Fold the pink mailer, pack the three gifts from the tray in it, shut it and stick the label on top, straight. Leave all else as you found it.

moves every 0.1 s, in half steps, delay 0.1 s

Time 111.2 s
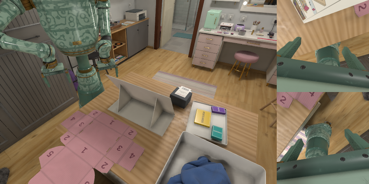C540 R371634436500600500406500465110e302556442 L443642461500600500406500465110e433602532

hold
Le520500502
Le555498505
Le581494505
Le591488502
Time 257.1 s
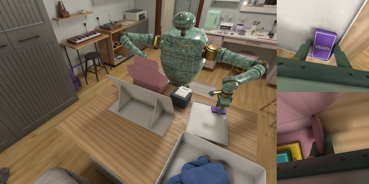C540 R490682501475590464418500557009e461607573 L626681417500600500527500596061e689623452

L500504500500500500497
hold
L500504500500500500497
hold
L500502500500500500497
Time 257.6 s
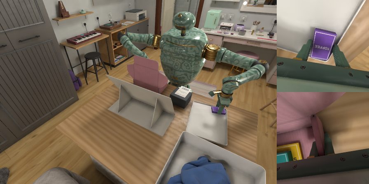C540 R490682501475590464418500557009e461607573 L626681417500600500527500596055e689623452

hold
L500502500500500500497
hold
L499504498500500500497
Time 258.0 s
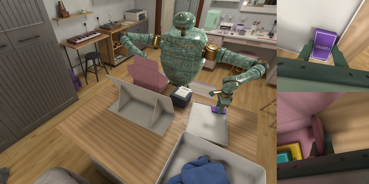C540 R490682501475590464418500557009e461607573 L626681417500600500527500596050e689623452

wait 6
L498504501
hold
hold
L500486500
L500466500
L496444501500502500500
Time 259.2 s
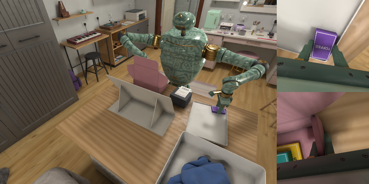C540 R490682501475590464418500557009e461607573 L626680417500600500527500596050e689623452

L489430506500506500500
L480414511500510500500
L469408519500510500500
L448432537500510500500
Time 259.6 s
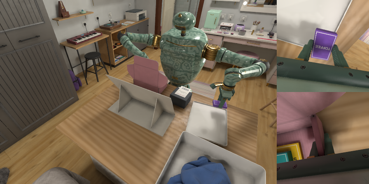C540 R490682501475590464418500557009e461607573 L624665418499600500531500595050e688620451

L427464556500510500500e455476467
L414490566502510499500
L410500570502510499500
L410504570500510500500
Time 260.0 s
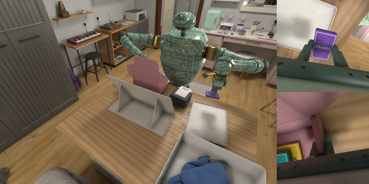C540 R490682501475590464418500557009e461607573 L608655430500600500539500592050e676616443

L410504570500510500500
L410504570501510502500
L410504570501510502500
L410504570501510502500
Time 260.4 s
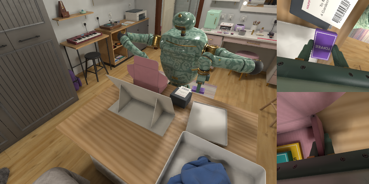C540 R490682501475590464418500557009e461607573 L590656445500600500545500589050e658612436

L408502568500510500500
L408502568501510502500
L408504568501510502500
L406504568501510502500
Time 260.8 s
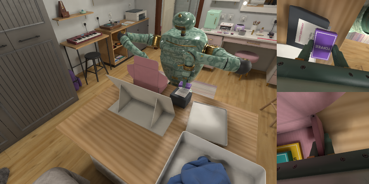C540 R490682501475590464418500557009e461607573 L574656457500600499551500586050e641609433

L403504565501510502500
L405504563501508502500
L405506563501506502500
L403506562
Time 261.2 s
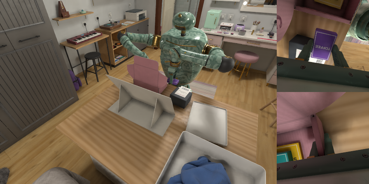C540 R490682501475590465418500557009e461607573 L552656473501600500557500582050e611606437

L402506560e398498546
L402508560e399508553
L405516558e408512555
L425546544
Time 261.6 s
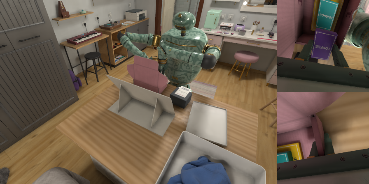C540 R490682501475590465418500557009e461607573 L532657485501600500558500582050e590607448

L448574528
L474576513
L490562503
L497542500
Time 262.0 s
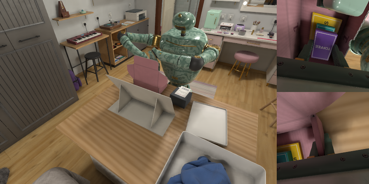C540 R490682501476590464418500557009e461607573 L523669491501600500558500582050e584616452

L500526500
L500514500
hold
hold
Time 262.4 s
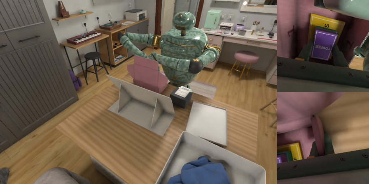C540 R490682501476590465418500557009e461607573 L523674491500600500558500582050e584618452

R500516500497500502505 L499502498500500500509
R500518500 L499498498
L500480500
L500462500
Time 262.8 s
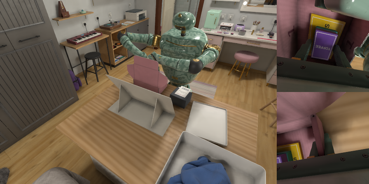C540 R490682501475590465418500557009e461607572 L523673491500600500558500582059e584617452

L506456501
L510460500500498500500
L519458498503492500500
L527458492507482499500
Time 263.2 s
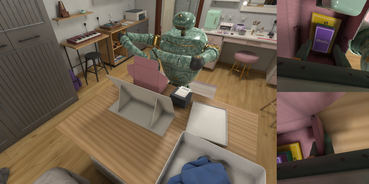C540 R490682501475590465418500557009e461607572 L524665491500600500557500582059e585612451

L535466483510472500500
L541478475513466500500
L546488468514462499500e560494463
L547494465514462499500
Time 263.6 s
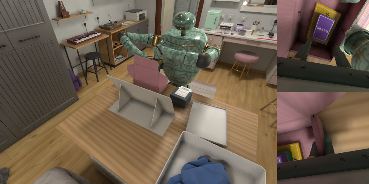C540 R490682501475590465418500557009e461607572 L532657487498600508539493592059e597606444

L547498465514462499500
L545498467514464499460
L547498465514462499460
L545498464514462499460
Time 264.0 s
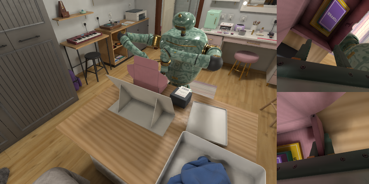C540 R490682501475590464418500557009e461607572 L542656480495598517512483598035e611607437

L545498464514462499480
L545498464514464499500
L539498459512464498500
L529500453512462498500
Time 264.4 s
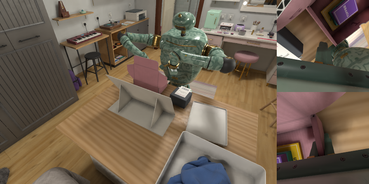C540 R490682501475590464418500557009e461607572 L552655472489596525486473595000e627608433

L512500447514462499500
L496502444514462499500
L483502444514464499500
L478502446513464500500
